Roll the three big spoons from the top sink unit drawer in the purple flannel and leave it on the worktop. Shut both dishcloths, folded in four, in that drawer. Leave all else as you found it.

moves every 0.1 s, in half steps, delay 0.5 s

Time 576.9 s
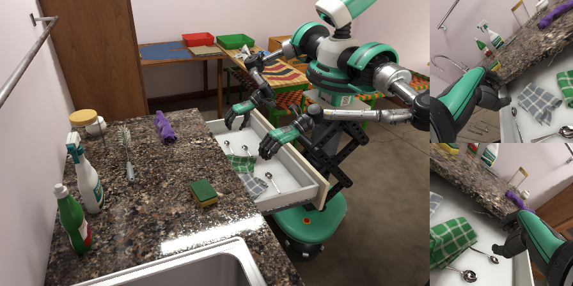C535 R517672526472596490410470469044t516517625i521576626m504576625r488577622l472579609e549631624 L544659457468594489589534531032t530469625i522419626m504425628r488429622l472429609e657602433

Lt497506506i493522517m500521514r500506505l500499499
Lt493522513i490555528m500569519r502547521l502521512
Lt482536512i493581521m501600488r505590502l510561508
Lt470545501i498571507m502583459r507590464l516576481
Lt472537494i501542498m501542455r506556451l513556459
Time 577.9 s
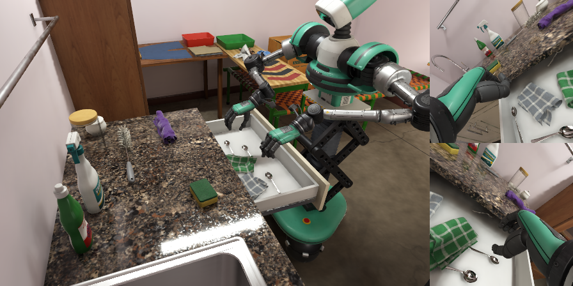C535 R517672526472596490410470469044t516517625i521576626m504576625r488577622l472579609e549631624 L544659457468594489589534531000t537437587i517444627m505452592r489455592l471453590e657602433

L504560518r500499498l500500499
L504566520501500498500
L504566520501500498500
L505566521499500497500
L505566521499500497500
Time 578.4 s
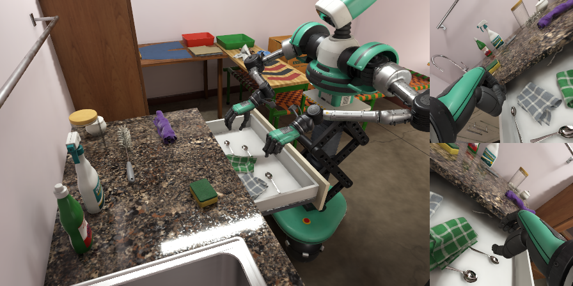C535 R517671526472596490410470469044t516517625i521576626m504576625r488577622l472579609e549631624 L544661457468594489589534531000t522455581i518452625m507456575r490461567l478461560e656603433

L504564520501500498500
L504564515
L504566513
L505568512e474526507
L505568512
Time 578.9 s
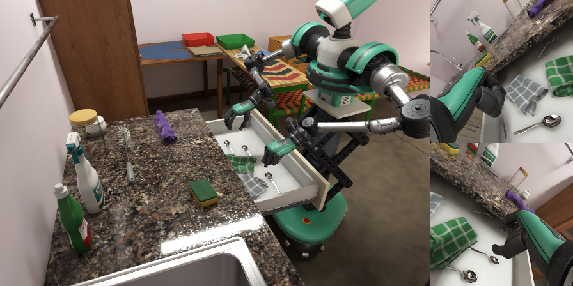C535 R517672526472596490410470469044t516517625i521576626m504576625r488577622l472579609e549631624 L545678462470595489590532531000t522456580i518454624m506456575r490460566l478461560e651608434

L503550508
L502526505
hold
hold
hold
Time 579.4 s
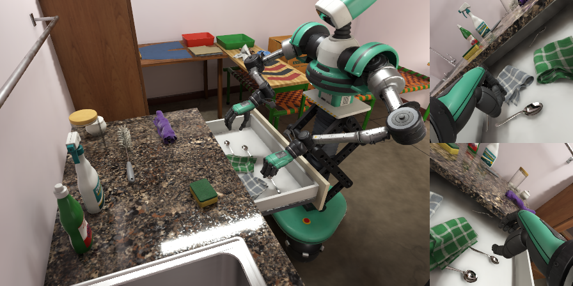C535 R517672526472596490410470469044t516517625i521576626m504576625r488577622l472579609e549631624 L546696466470595490590531531000t522456580i518454624m506456575r490460566l478461560e645616435

L500500500
L503506499
L503510499
L503512499
L500512500
L500512500
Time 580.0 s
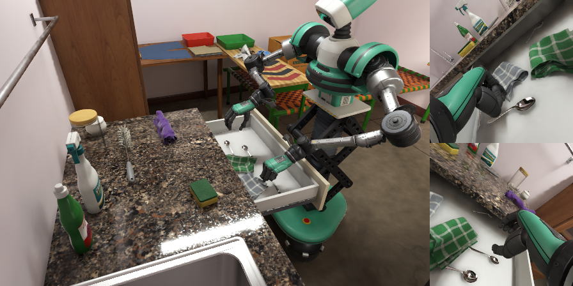C535 R517671526472596490410470469044t516517625i521576626m504576625r488577622l472579609e549631624 L546701467470595490590531531000t522456580i518454624m506456575r490460566l478461560e642619436

L500510500
L501508498
L500508500
L500500500
Li499498501
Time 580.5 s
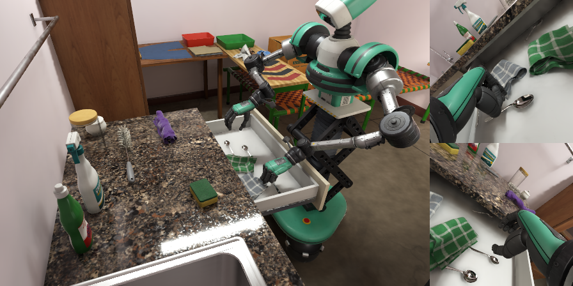C535 R517672526472596490410470469044t516517625i521576626m504576625r488577622l472579609e549631624 L546704467470595490590531531000t522456580i518454624m506456575r490460566l478461560e642620437

L500500500i499498501
Li499497501
hold
hold
hold
